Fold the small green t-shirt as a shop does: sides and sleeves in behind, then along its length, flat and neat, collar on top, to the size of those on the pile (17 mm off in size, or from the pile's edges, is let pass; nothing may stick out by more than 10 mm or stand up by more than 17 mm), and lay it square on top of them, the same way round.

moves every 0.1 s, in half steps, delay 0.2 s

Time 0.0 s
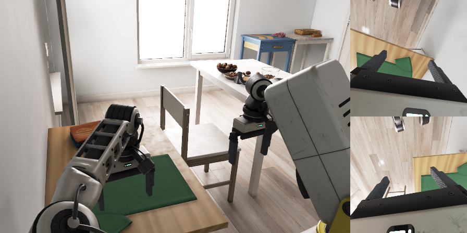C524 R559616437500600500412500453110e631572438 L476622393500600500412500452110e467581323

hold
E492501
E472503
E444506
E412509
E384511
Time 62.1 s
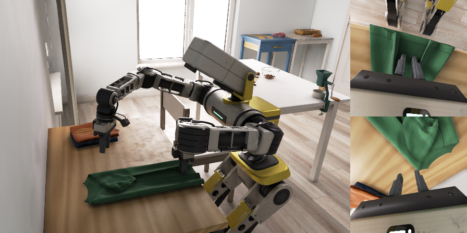C524 R437650501490600499477497403032e471595568 L516678504500600500535500406017e517600436

R498500512499532497500 L513502505
R498500506499520497500 L507502503
hold
R500500500
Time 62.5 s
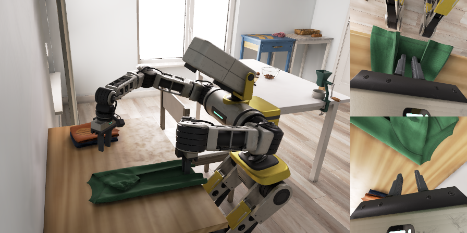C524 R436650504492600500456497410032e471595569 L518678505500600500535500406017e517600437

hold
hold
R498500506501516498500 L503490499
R496500509499530497500 L501480496500498500503
R498500512499534497500 L498474495502488501500
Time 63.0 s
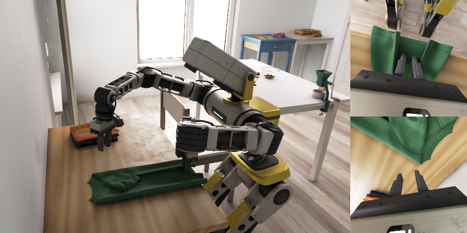C524 R436650504493600501452497413032e471595569 L519677505500600500535500406017e517599437

R496502511499536497500 L497472492502476501500
R494502511497536497500 L495470490502468501500
R496504511497536497500 L492470486500464500500
R496504509500536496500 L490472481501462498500
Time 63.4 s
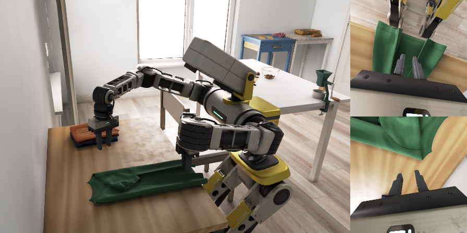C524 R435651506496600501430497429032e471596570 L518671504499600501550501413020e520596434

R495504507500534496500 L487470478503462499503e524478475
R495504507499534497500 L487470473502462501500
R495504507497536497497 L484472470502462501500
R494504504497536497500 L481474467502464501500
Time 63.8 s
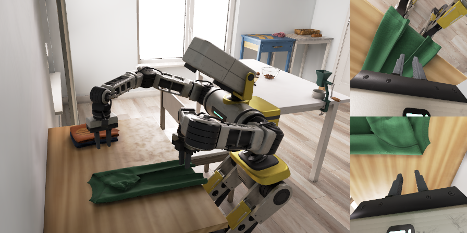C524 R434651508499600501413499450032e471596571 L515664499499600502573502431023e525592428

R493504502499534497500e503496499 L476476463502464501500
R495506502499534497500 L474476460501462498500
R496506500497536497500 L471478457501462498503
R494508500497536497500 L466480455503464499500
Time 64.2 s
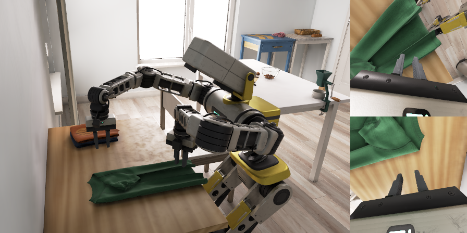C524 R433652509501600499403501475032e471596571 L510659491499600503589502455023e532590421

R494508498499534497500 L463484452503464499500
R495508496500534496500 L461486451501462498500
R495508496498536495500 L458486452500462500503
R495510496497536497500 L456490451502464501500e520496486
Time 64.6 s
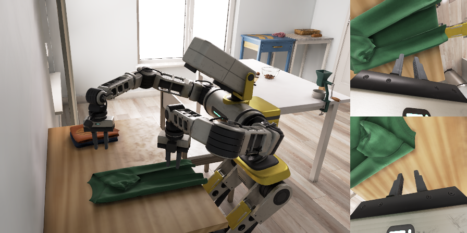C524 R432654509503600497400503503029e470597570 L502655480499600505598502482026e538590415

R495510496499534497500 L454492452503464499500
R496510494499534497500 L451494454503462499500
R497510492499536497500 L450496457501462498500
R497510492499536497500 L449498459501464498500
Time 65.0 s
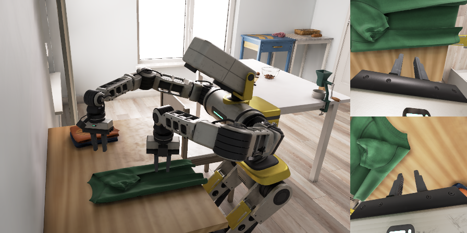C524 R431656508505600494405506529029e470598570 L492653470498600506599501511029e541591413

R495510490499534497500 L447502460503464499500
R495510490498534495500 L447504465503462499500
R498510489498534495500 L446504469501462498500
R500510489499534497500 L446506473500464500500
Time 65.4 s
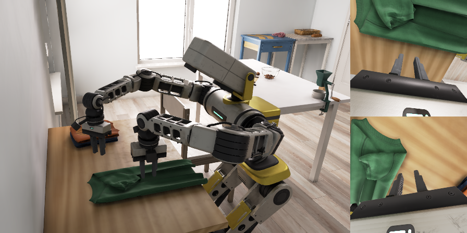C524 R430658506506600492416509554029e470600568 L481653461498600507592499539029e539592414

R498510489499536497500 L447510476502464501500
R498510489499536497500 L448510478503462499500
R497512490499536497500 L449510483503462499500e474500524
R499510491500534496500e501498492 L452512486503464499500e473504526
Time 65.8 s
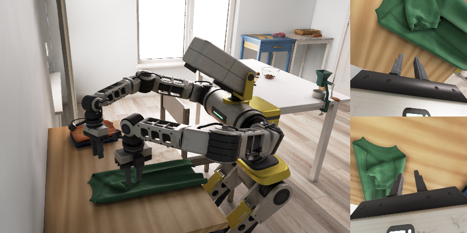C524 R430661503505599489434512574029e470601567 L469655455497600508577497563029e534594417

R500510489500534496500 L454512491503464499500
R501508487499536497500 L457514494503464497500
R500510489499532497500 L458514497503464497500
R499510491501520498500 L462516498501462498500
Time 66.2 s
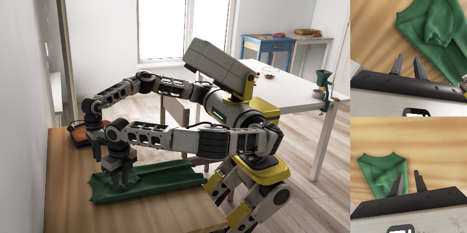C524 R430663501505599487457514589029e470601565 L459657453497600509557494582029e528596423

R501510492 L465516502501462498500
R501508492 L469514503503464499500
R501506492 L471514504503464497500
R501506492 L474514505503462497500
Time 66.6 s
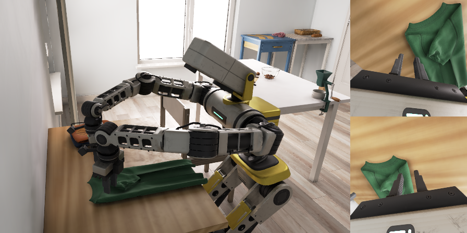C524 R430665499505599487466514593029e470602563 L451661453496599510531492595029e522599429

R501506492 L479514509503464497500
R500506494 L482514508503464497500
R500506496 L485514507503462497500
R500504496 L488512508503464497500
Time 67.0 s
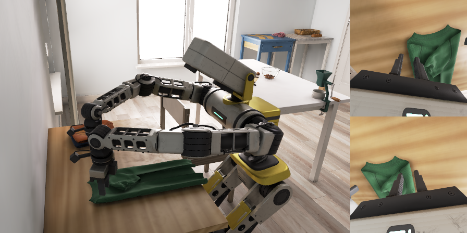C524 R430666497505599487465514593029e470603561 L446664455496599512503488599029e518602434

R501502496 L491512507501464496500
R501502496 L493512508501464496500
L493510506503466497500
L497506503503478499500
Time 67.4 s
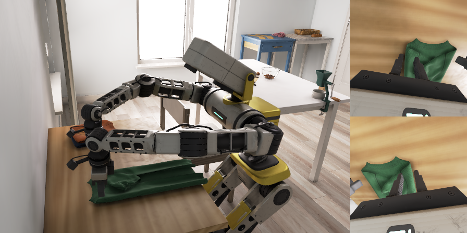C524 R430667496505599487465514593029e470603561 L444666457495599512474487596029e516604436

hold
hold
hold
R500504500 L500504500
R500508500 L502508501
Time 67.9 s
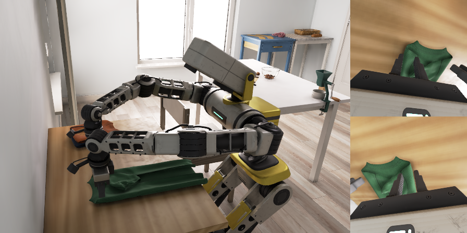C524 R430667496505599487465514593029e470603561 L443667457495599513465486593029e516604436

R501516498 L502516501
R501522498 L502522501
R501526498 L502526501
R501528498 L502528501
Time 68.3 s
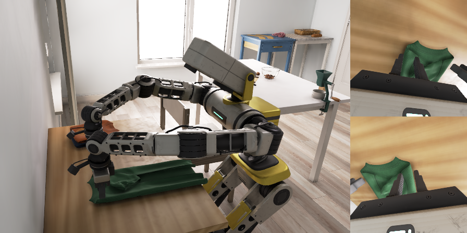C524 R430670496505599487465514593029e470605560 L443670457495599513465486593029e516606436

R501526498 L501526503
R503524499 L501522503
R503518499 L503518503
R500512500 L502512501
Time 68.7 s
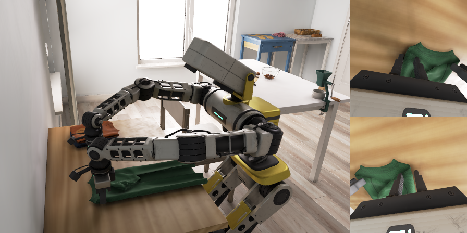C524 R430675496505599487465514593029e470608560 L444675458495599513465486593029e516608436

L500506500
R500502500500500500495 L500502500500500500496
R501502496 L499502504
R503502493500500500490 L497502507500500500493
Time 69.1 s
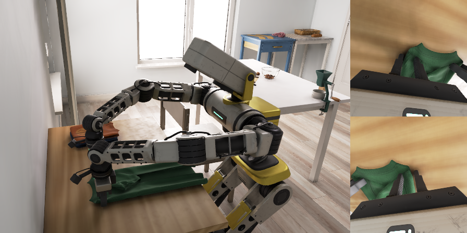C524 R430677496505599487465514593029e470608560 L444678458495599513465486593029e516609436

R504502491 L496502509
R503502493500500500492 L497502507500500500493
R503500493 L497502507
R503502493500500500497 L497502507500500500496
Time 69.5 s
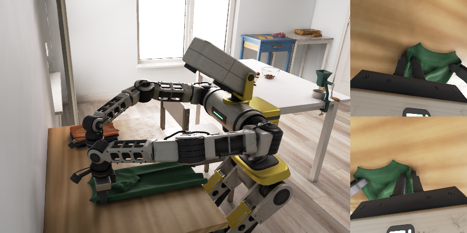C524 R431678494505599487465514593011e470609558 L444678459495599513465486593011e515609437

R503502493 L497502507
R500502494
L499502504
L499502502
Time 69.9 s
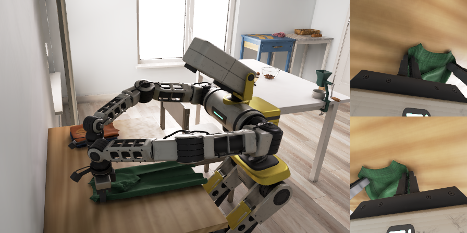C524 R432677493505599487465514593007e470609557 L443678461495599513465486593007e515610438

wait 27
R500504500
hold
hold
R500502500
hold
hold
hold
hold
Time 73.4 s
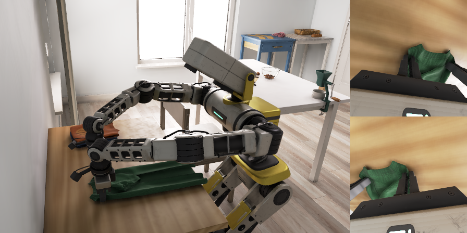C524 R432677492505599487465514593007e470609557 L443677461495599513465486593006e515610438

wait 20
R502496501489496496500 L502496501509504504500
R506486502479490494500 L506488502521510508500
R509482504474488494495 L509482504524512511500
R510480502474488494500 L509480504523512513495e530494456
R511478504474488494500 L511478504522512515500
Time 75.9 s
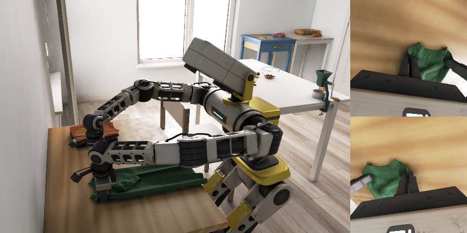C524 R433675493509596475460527588004e469609565 L444675461491596525472474592005e518610431

R511476504474488496500 L512478502522512515500
R513476505473486498500 L514476503522514515500
R515476506473486498500 L515476506521514517500
R515476506473486498500 L517476506521514517500
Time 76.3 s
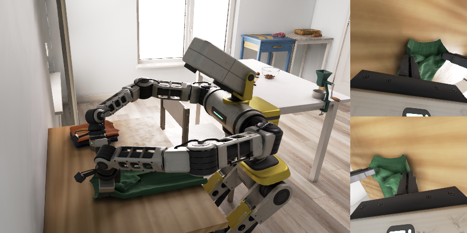C524 R435670494515589457453544577004e468611576 L447670462483589542485456588004e525610422

R517474506472486500500 L517474506521514519500
R519474507473488503500 L518474505519512518500
R519474507475488503500 L521472506518512520500
R519472505475486503500 L521472508517514522500
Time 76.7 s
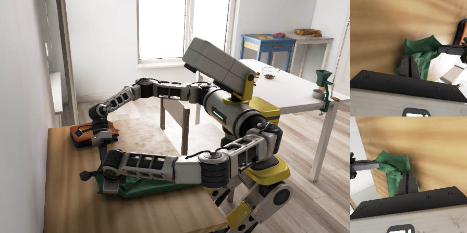C524 R439664495519579442446558561004e469614587 L451664463477579557500442581004e533613414

R521472506473486505500 L521472508516514521500
R522472509474486507500 L522474509514514520500
R524474509476486508500 L524472509513514522500
R525472507476488508500e514512537 L525474507515512523500
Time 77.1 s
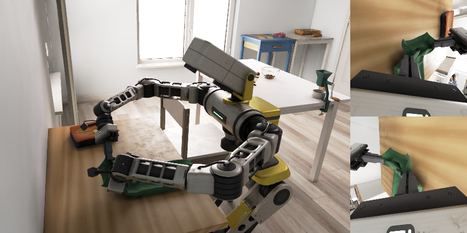C524 R444658497523567430438566543004e471617596 L455658465471567568518434573004e540617408

R524474509475488510500e515510538 L525474507512512524500
R524474509474488512500 L526474510510512525500
R526476510476488512500 L526474510510512525500
R528476511478488513500 L526476510510512525500
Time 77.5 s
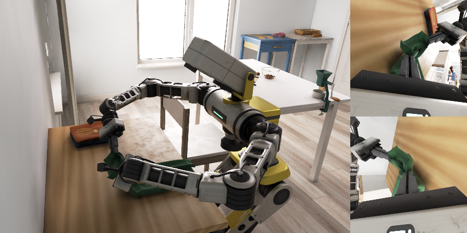C524 R449652499525555420429567524004e474620604 L461652467466555576537433565004e548620403

R526474510478490513500 L528476511510510525500
R528476511477490515500 L528478511507510526500
R529478509478490517500 L527478508505510526500
R529480509478490517500 L527478508503510527500
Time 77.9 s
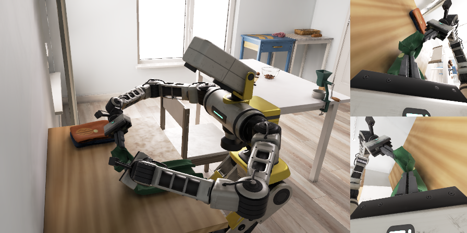C524 R455647501526543414421561507004e478624610 L467647469463543582555439557004e556624400

R528480511480492518500 L528480511503508527500
R528480511482492519500 L528482511503508527500
R526482510482492519500 L528482511501508526500
R526484510481492521500 L526482510500508528500
